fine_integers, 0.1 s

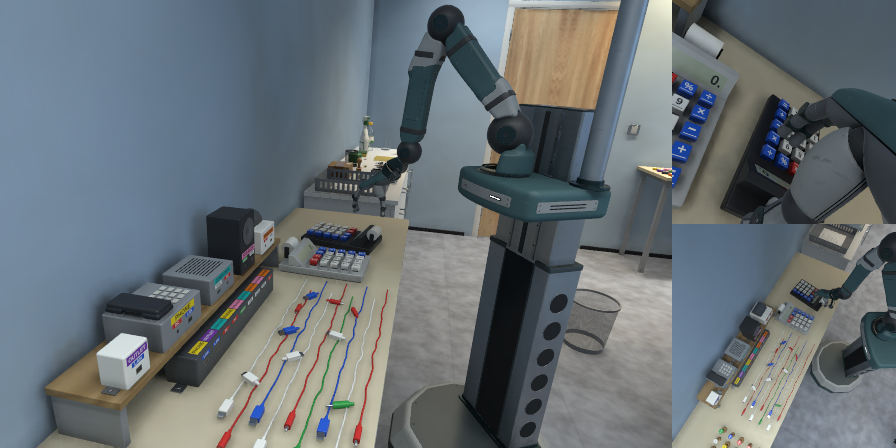R 332 -281 969, 0 0 -100, 67 -74 0, 80, tips 15 -1 124, 24 94 126, 7 94 125. Base. Camera 846 963 1373, -29 -90 -32, -96 29 5
33195,-28083,96900,-29303,-11256,47,8045,1457,-114,12401,2427,9432,12577,681,9429,12529,0,0,0

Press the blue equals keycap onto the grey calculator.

done
